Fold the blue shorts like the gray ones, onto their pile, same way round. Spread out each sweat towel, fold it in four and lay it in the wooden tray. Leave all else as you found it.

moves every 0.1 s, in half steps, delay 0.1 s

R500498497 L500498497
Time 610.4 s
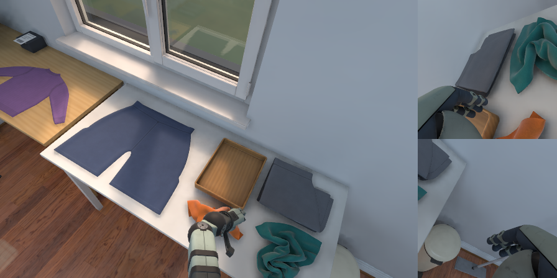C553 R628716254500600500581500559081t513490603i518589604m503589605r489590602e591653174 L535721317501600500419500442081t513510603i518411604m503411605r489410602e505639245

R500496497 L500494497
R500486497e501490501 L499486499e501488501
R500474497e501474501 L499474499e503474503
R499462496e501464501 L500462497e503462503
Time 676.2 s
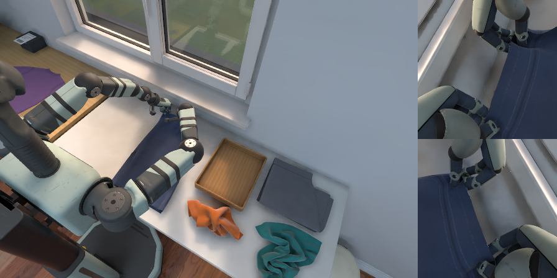C553 R483741455503600498505502600000t513543600i518550606m501546604r489542602e493674366 L457741470497600501415498448000t516458601i518452606m505457603r489459603e400648416

R499498499
hold
Rt506529478i498472485 Li498528485
Rr500499500 Lt504471478m501507496
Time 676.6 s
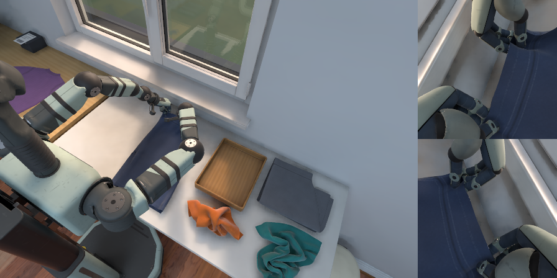C553 R483740455502600498505502600000t513543600i518550606m501546604r489542603e493674366 L457741470497600501415498448000t515457601i518451606m503459603r489459602e400648416

hold
R499500499
R500504500499502499500 L499500499t504471478
R500510503497502500500 L500502497m502507496
R501518504494502503500 L500502497
R503524506493504504500 L501504496m501508496r500501500
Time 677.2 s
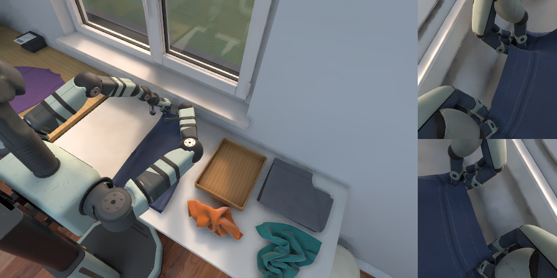C553 R483742456503600497506503600000t513543600i518550606m501546604r489541603e492674367 L458741470497600501415498448000t515456600i518451606m503459603r489459602e400648416

R501526507492504503500 L501504496
R501526507492504503500 L501504496
R501524507490506504500 L501502496i497530484
R501518507490506504500t506529479i498472486 L501502496
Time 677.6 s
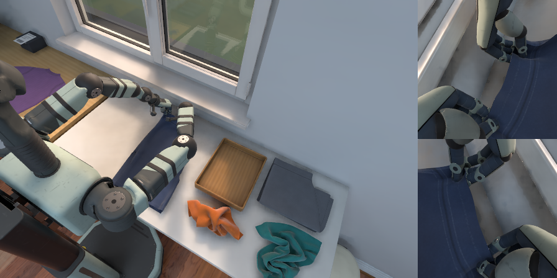C553 R484747458499600490509510599000t513543600i518550606m501546604r489541603e486676372 L458742470497600501415498448000t516455600i518450606m504458603r489460602e401649416

R500510506492504503500t504521487i498477490m503491496r500502500
R500504503493504501500t501503499i499489496m503497499r500505500 L499500499t503471478
R499500501t500487503i499500499m502504500r500510500
R497498500t499489503i499497499m502502500r500505500
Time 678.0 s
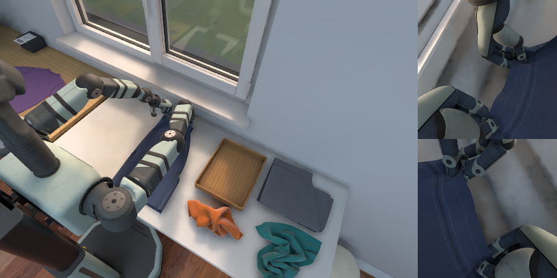C553 R485751459496599484512517598000t513542601i518550606m501546605r489543602e474678379 L459743469497600501415498448000t516455600i519450606m504458603r489460602e401649416

R497500500t499485503i499500499m501505500r500506500 Lm500509495
R497500500t499489502i500500499m501503500r500502500
R496498499t500490501i500504500m500505500r500505500
R496496496t500498500i500502500m500501500r500502500
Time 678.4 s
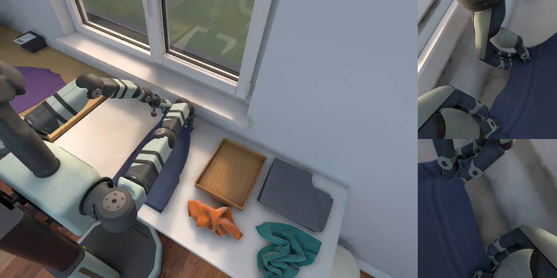C553 R485751461496599483512517598010t512528604i517549605m503550605r489550602e467680382 L459743470497600501415498448000t516455600i519450607m503460603r489460602e401649416

R497496497t500498500i500505501m500504501r500505500 Li497531484
Rt500501500i500503500m500502500r500502500 Lr500501500
Rt500497500i500506500m500505500r500505500e508498497
R496498493t500494500i500508500m500507500r500507500 Lt504471477
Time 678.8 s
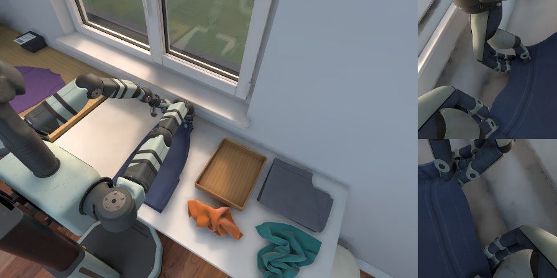C553 R484751462496599483512517598018t512524605i518554605m503554605r489554602e464680382 L459743470497600501415498448000t516455600i518450607m503461603r489460602e401649416

Rt500490500i500510500m500510500r500510500
Rt500490500i500510500m500510500r500510500 Li497531483
Ri500506500
hold
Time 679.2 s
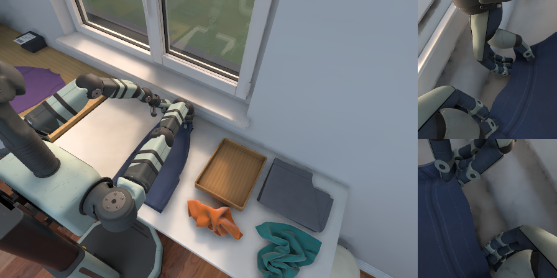C553 R484751462496599483512517598035t512516605i518564605m503563605r489564603e466680382 L459743470497600501415498448000t516455601i518450607m503461603r489461602e401650416

hold
R499498493
hold
hold
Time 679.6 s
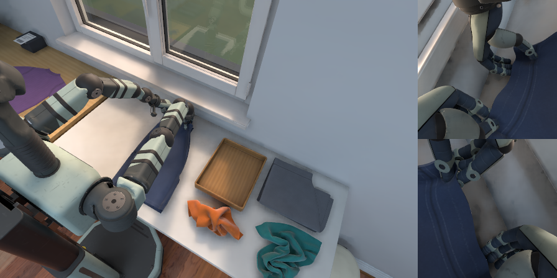C553 R484751462496599483512517598042t512512605i518566605m503567605r489567602e466680382 L459743470497600501415498448000t516455601i518450607m503461603r489461602e401650416

hold
hold
R497502492
R497506492e511500497
R497506492e514498497
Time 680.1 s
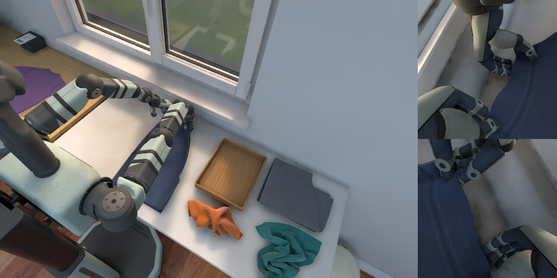C553 R484752462496599483512517598042t512512605i518566605m503567605r489567602e466680382 L459743470497600501415498448000t516455601i518450607m503461603r489461602e401650416

R499504490e508502494
R496506490e503506497
R496508490e500508497
R496512490e497510500
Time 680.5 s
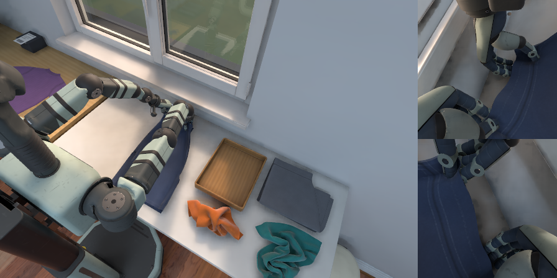C553 R484752462497599484512516598042t512512605i517566605m503567605r489567602e469679381 L459743469497600501415498448000t516455601i518450607m503461603r489461602e401650416

R497514489i500501500e496512499
Re494512500
hold
hold
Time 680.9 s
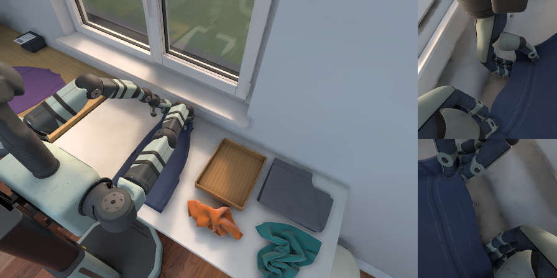C553 R484753462497599485512515598041t512512605i517565605m503566605r489567602e469679381 L459743469497600501415498448000t516455601i518450607m503461603r489461602e401650416

R496514484t501503500i500500501m500500501r500497500
R496514482494500500500t501509499i500496500m500499500r500494500
R494514480493500501500t502520496i500490499m500495499
R496514479t502526493i500484497m500492498r500495500
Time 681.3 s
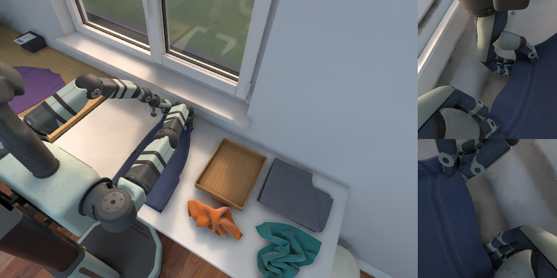C553 R484753462497599485512516598037t513516604i517566605m503566605r489563603e470679380 L459743469497600501415498448000t516455601i518450607m503461603r489461602e401650416

R494514477493498501500t503531488i500478495m500489497r500496500
R496510479493498501500t502517494i500486497m500492499r500494500
R496508482493500501500t500505499i500494499r500494500
R494508483t500497502i500497500m500498501r500494500
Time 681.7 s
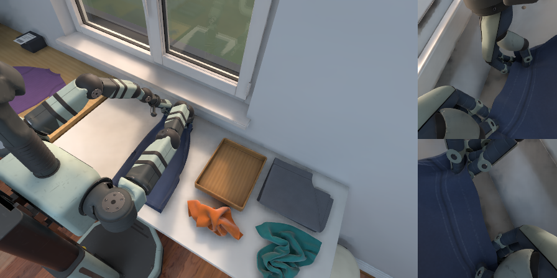C553 R484754459496598482511519598002t514539598i518552603m503555603r489557602e472678380 L459743469497600501415498448000t516455601i518450607m503461603r489461602e401650416

R496506484494500500500t499494503i500498500m500499501r500495500
R497506483t499492504i500499501
Rt499492504i500500501m500500501r500497500
R499508487t499492503
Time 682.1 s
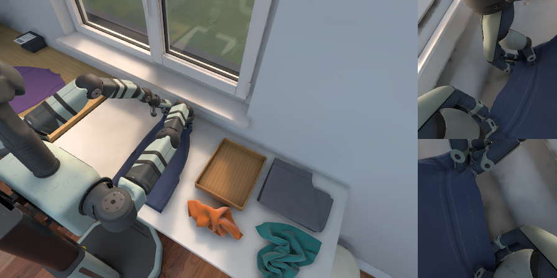C553 R484753458496598480512521597005t514535601i518552604m503554604r489552602e472678380 L459743469497600501415498448000t516455601i518450607m503461603r489461602e401650416

Ri500501501m500500501r500498500
Rt499494502
hold
Rt500495502
Rr500499500
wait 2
R497510486497500500500t500496501i500502501r500502500
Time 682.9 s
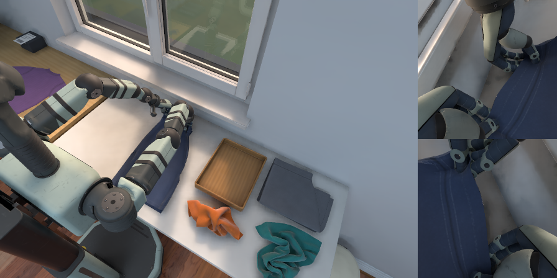C553 R484753458496598480512521597011t513529603i518551605m503554604r489549602e472678380 L459743469497600501415498448000t516455601i518450607m503461603r489461602e401650416

R497510486496500501500m500500501r500505500
R497510486494500500500t500496501
R496510484494500500500t500498501i500500501r500501500
R497512483r500498500
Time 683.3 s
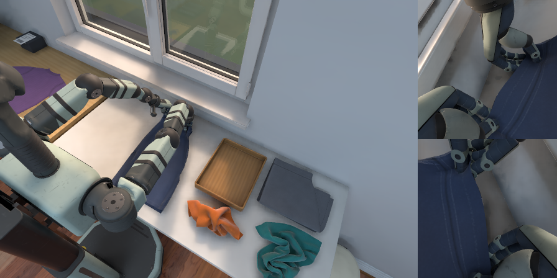C553 R483753458496598478512522597013t513528604i518552605m503553605r489553602e472678380 L459743469497600501415498448000t516455601i518450607m503461603r489461602e401650416

R497512483496500501500t501512497i499493498m500496499r500495500
R497512483494500500500t503527488i499485494m500491497r500495500
R497512483494500500500t506537477i499477489m501487494
Rt506534477i499479489m501489495
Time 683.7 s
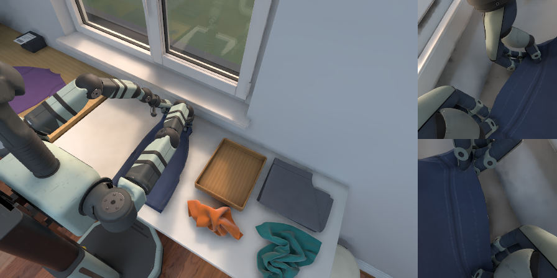C553 R483753456496597476512524596002t513535602i517548604m503549604r489548602e472677380 L459743469497600501415498448000t516455601i518450607m503461603r489461602e401650416

Rr500498500
Rt506529480i499478489m500490495
hold
Ri498477488m500489495r500499500
Rt506528480r500498500
Ri498476488
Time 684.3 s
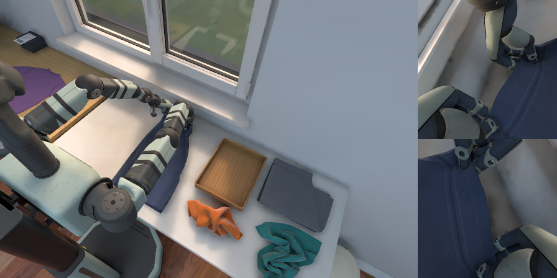C553 R484753456496597476512524596000t513540600i518549604m505548604r489545602e471677380 L459743469497600501415498448000t516455601i518450607m503461603r489461602e401650416

Rt506529480
R494508492m499488495
R494506489500500500500 L499498499503500500500e493502507
R494500489503500497500i498476487r500499500 L496496499
R496494490504500496500t506529479i498475487m502489494 L496494499501500499500
R496484490508500494500 L497492497501500499500e493498507
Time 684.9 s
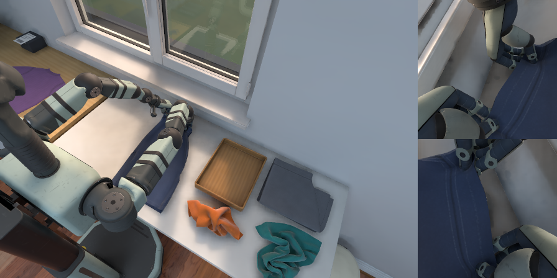C553 R483753456496597477512523597000t513541600i518549605m502547604r489544602e475676379 L459743469497600502415499448000t516455601i518450607m503461603r489461602e400649417

R496476490513500493500m502489494r500499500e545488477 L496492496504500499500
R497470492514498492500i498474486e542492475 L493492496
R497472492513498493500m501488494 L496492496503500497500
R497470494513500493500i498473486 L494492497503500497500
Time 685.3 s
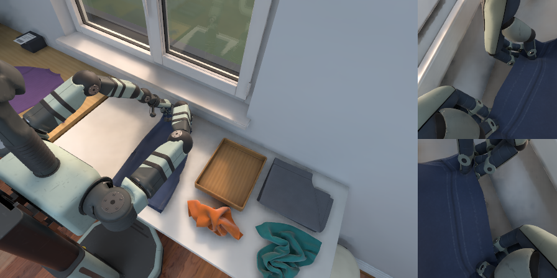C553 R483749455501599485513515598000t513542600i518550605m502547604r489543602e484673373 L458741469498600504415501448000t516455601i518450607m503461603r489461602e399647417

R496472496514500492500 L494492497
R494472494514500492500 L494492497504500499500
R496474493513500493500 L496492496
R497476494510500493500
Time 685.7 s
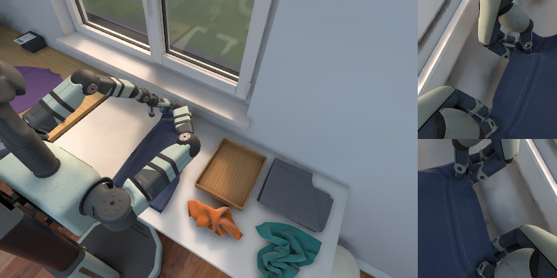C553 R483743454507600495513504599000t514542600i519549605m505547605r489543602e491669368 L457740469500600506415503448000t516455601i518450607m503461603r489461602e399645416

R497480497507500496500 L497496497501500499500
R497486497506500497500 L497496497
Rr500499500 L497496497501500499500
L497498497
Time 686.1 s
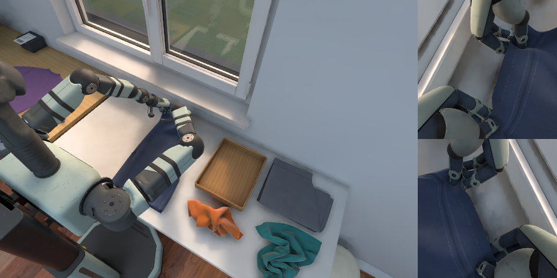C553 R482739454511599501513497599000t514542600i519549605m505547605r489543602e493667366 L457739469500600507415504448000t516455601i518450607m503461603r489461602e399644416

hold
hold
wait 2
R500498500
hold
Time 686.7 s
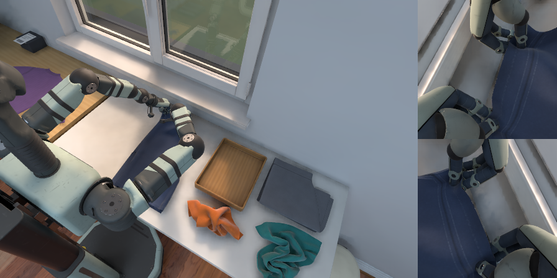C553 R482739454511599502513497599000t514542600i519549605m505547605r489542602e493667366 L457739469501600508415505448000t516455601i518450607m503461603r489461602e399644416

hold
hold
R499490496503500500500 L497490497501500499500
R497480494504500499500 L497482497
R497470494506500500500 L497470494504500496500
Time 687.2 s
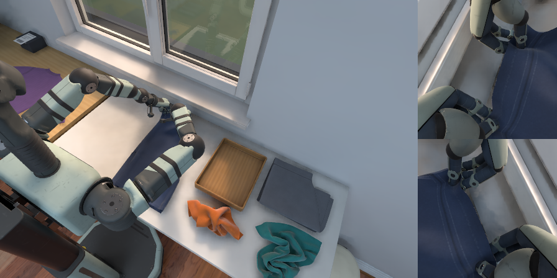C553 R482738454511599503513496599000t514542600i519549605m505547605r489542602e494667366 L457738469501600508415505448000t516455601i519450607m503461603r489461602e398643415

R496464493507498499500 L496464493506500494500
R496456493507496499500 L494456492507500496500
R496452493508496500500 L494452492507500496500
R494452492510498499500e514488483 L494452492506500494500e482470496
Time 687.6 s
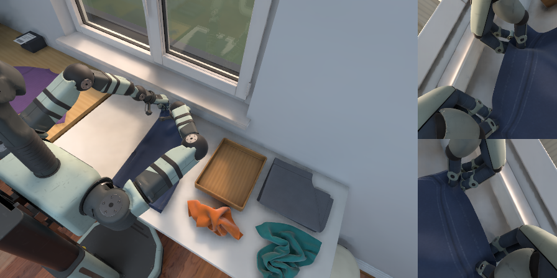C553 R482730453512599508511491599000t514542600i519549605m505547605r489542602e496663363 L456730468504599512415510449000t516455601i519450607m503461603r489461602e397637413

R494450492510498499500 L493452493506500494500e473470501
R494452492508498500500 L493452493506500494500e477470497
R494452492508498500500 L493452493507502493500
R494452492510496499500 L494452492507502493500
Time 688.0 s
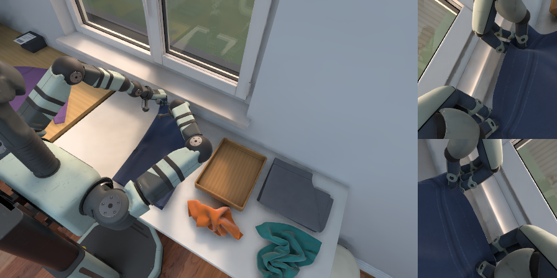C553 R481720452512598515510484598000t514542600i519549605m505547605r489542602e499659358 L456720466509598517415516449000t516455601i519450607m503461603r489461602e393629411

R496452490510496499500 L493452490506500494500
R493450490508498497500 L493452490506500494500
R493452490507500496500 L493452490507500496500
R493452490507500496500 L493452490507500496500
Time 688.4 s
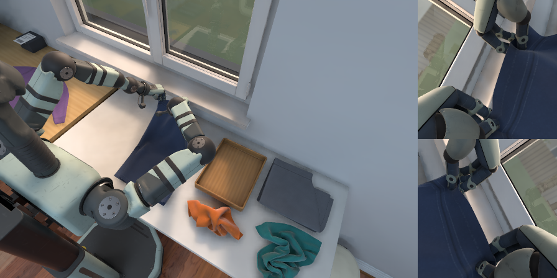C553 R480709450513597522507477597000t514542600i519549606m505547605r489542602e501655354 L455710465513597521416522451000t516455601i519450607m503461603r489461602e389622407

R493452490507500496500e503486489 L493452490507500496500
R493452490507500496500e503488489 L493452490507500496500
R493452490507500496500 L493452490507500496500
R492452489507500496500 L492452489508500494500
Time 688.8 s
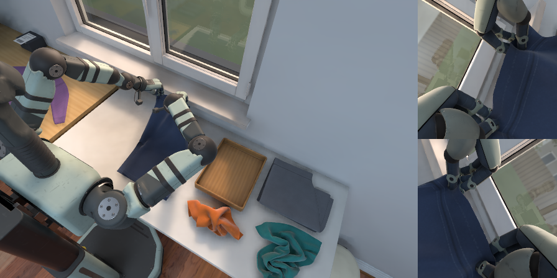C553 R479700449516595527506472596000t514542600i519549606m505547605r489542602e502651352 L454700463516595527417527452000t516455601i519450607m503461603r489461602e386616402

R490450490507500496500 L492452489508500494500
R492452489507500496500 L492452489507500496500
R492452489507500496500 L492452489507500496500
R492452489507500496500 L492454486507500496500
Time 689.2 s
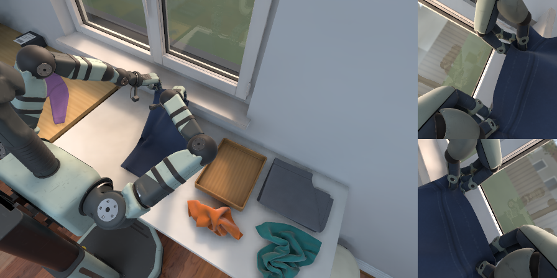C553 R478690447519593532505467594000t514542600i519549606m505547605r489542602e502646349 L452689461519593532418533454000t516455601i519450607m503461603r489461602e383611396

R490452487507500496500 L493454487507500496500
R490452487507500496500t505528480e499484490 L492452489507500496500
R492452486507500496500e500488492 L490452487507500496500
R492452486507500496500 L492452486507500496500
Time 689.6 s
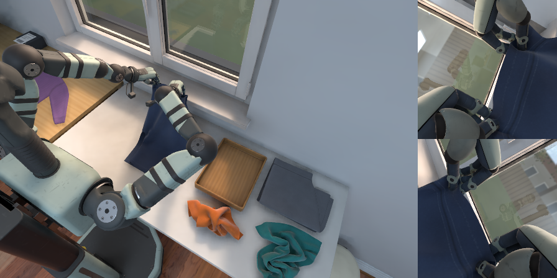C553 R477679444522590537504462592000t514542600i519549606m505547605r489542602e501641346 L451679459522590537419538456000t516455600i519450607m503461603r489461602e379607390

R490452487507500496500t505528479 L492454486506500494500
R490452487508500494500m499487493 L490454484506500494500
R490454487507500496500 L489454486507500496500
R490456487507500496500 L490456487507500496500
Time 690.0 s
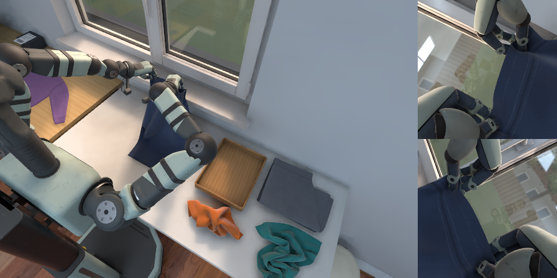C553 R475670442525587542503456590000t515542600i519549606m506547605r489542602e501637344 L450670456525588541420543458000t516455600i519450607m503461602r489461602e375603384

R490460487507500496500 L492462489507500496500
R493470490 L493470490
R496478493503500497500 L494478494503500497500
R496488496 L496488496
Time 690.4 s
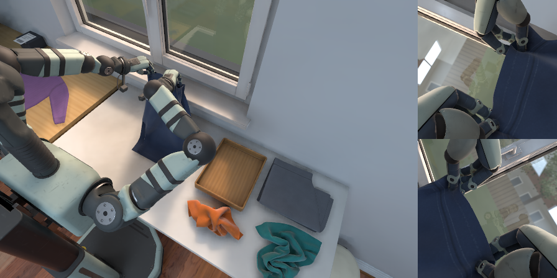C553 R474662440527585545502453588000t515542600i519549606m507547605r489542602e500633342 L449662454527585545421546460000t516455600i519450607m503461602r489461602e372601379

hold
hold
L499498499
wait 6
R499492499 L497494497
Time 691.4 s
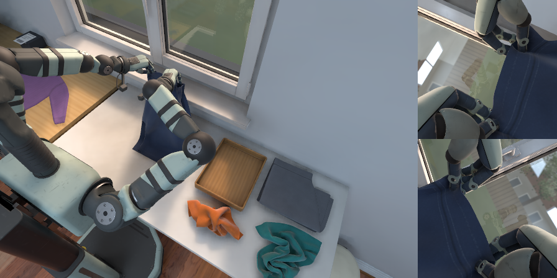C553 R474662440528585545501453588000t515542600i519549606m507547605r489542602e499633341 L449662454527585545421547460000t516455600i519450607m503461602r489461602e371600378

R499482499e501492504 L497484497e504488501
R497470497e501478504 L497470497e506472503
R497458497e501464501 L496458499e504462504
R497448497e499456501 L496450499e501460501
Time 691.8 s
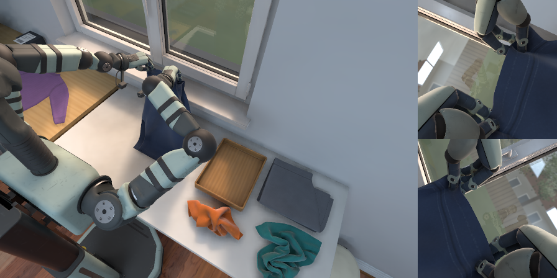C553 R474657440528585545501453588000t515542600i519549606m507547605r489542602e499630341 L448657454528585545421547460000t516455600i519450607m503461602r489461602e371597378

R497446497e497454500 L499446499e499458501
R497452497e499458501 L499452499e501460504
R497456500e500460503 L499456499e501460504
R497458500e500462503 L499458499e503460503
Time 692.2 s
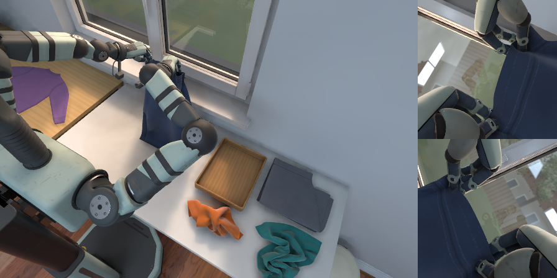C553 R474646440528585545501453588000t515542600i519549606m507547605r489542602e499620341 L448646454527585545421547460000t516455600i519450607m503461602r489461602e371588377

R497458497e500460503 L499458499e503460503
R497458497e501460501 L496458499e501460504
R497456497e501460501 L497458497e501460504
R497456497e500460503 L497456497e501460504
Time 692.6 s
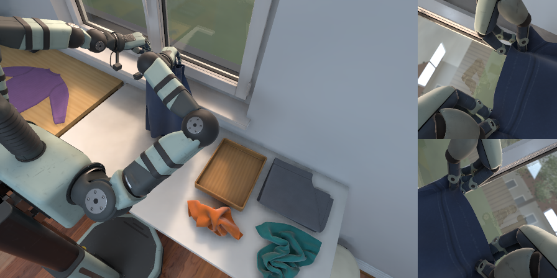C553 R474638440528585545501453588000t515542600i519549606m507547605r489542602e499611341 L448638454527585545421547460000t516455600i519450607m503461602r489461602e371579377

R497456497e500460503 L497458497e503460503
R497456497e500460503 L496458499e501460504
R497458497e500462503 L497460497e503460506
R497462497e503462503 L497462497e504460507
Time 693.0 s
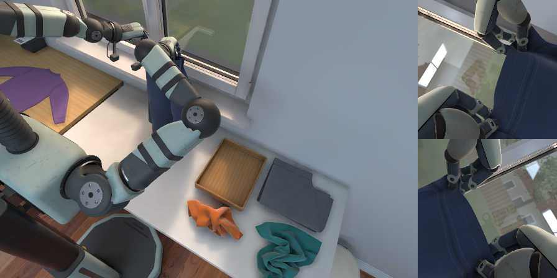C553 R474629440528585545501453588000t515542600i519549606m507547605r489542602e499602341 L448629454527585545421547460000t516455600i519450607m503461602r489461602e371570377

R497472497e503468503 L497472497e508464508
R497486497 L497486500e507480507
Le503496506
hold
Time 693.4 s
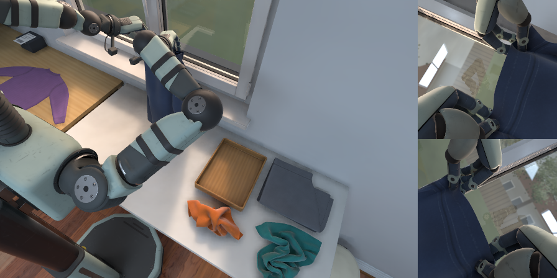C553 R474624440528585545501453588000t515542600i519549606m507547605r489542602e500596341 L448624454527585545421547460000t516455600i519450607m503461602r489461602e372563378

L497496497
hold
hold
L497496497
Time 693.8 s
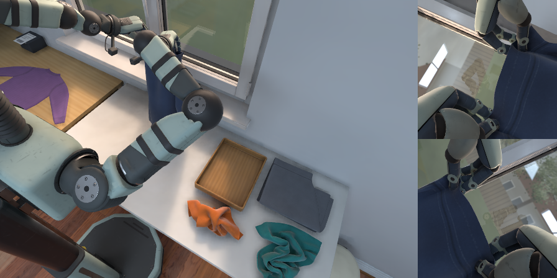C553 R474624440528585545501453588000t515542600i519549606m507547605r489542602e500596341 L448624454527585545421547460000t516455600i519450607m503461602r489461602e371563378

hold
hold
hold
R496496499
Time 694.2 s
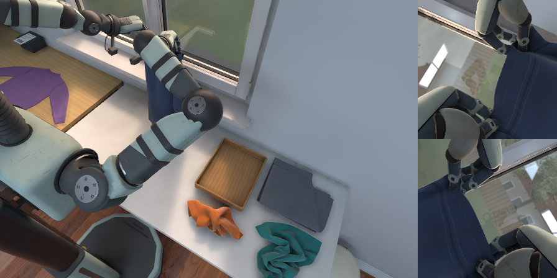C553 R474624440528585545501453588000t515542600i519549606m507547605r489542602e500596341 L449624454527585545421547460000t516455600i519450607m503461602r489461602e371563378

hold
hold
hold
hold
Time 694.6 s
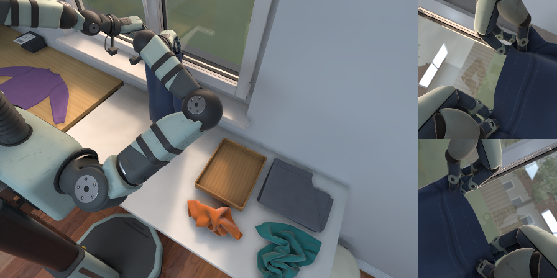C553 R474624440528585545501453588000t515542600i519549606m507547605r489542602e499596341 L448624454527585545421547460000t516455600i519450607m503461602r489461602e371563378

hold
hold
hold
hold
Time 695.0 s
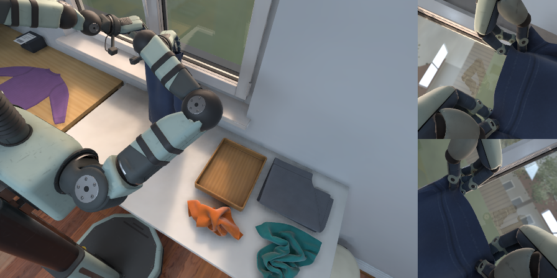C553 R474624440528585545501453588000t515542600i519549606m507547605r489542602e499596341 L449624454527585545421547460000t516455600i519450607m503461602r489461602e371563378

hold
hold
hold
hold
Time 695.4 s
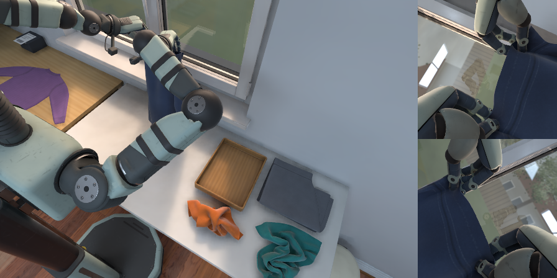C553 R474624440528585545501453588000t515542600i519549606m507547605r489542602e499596341 L448624454527585545421547460000t516455600i519450607m503461602r489461602e371563378

hold
hold
hold
hold
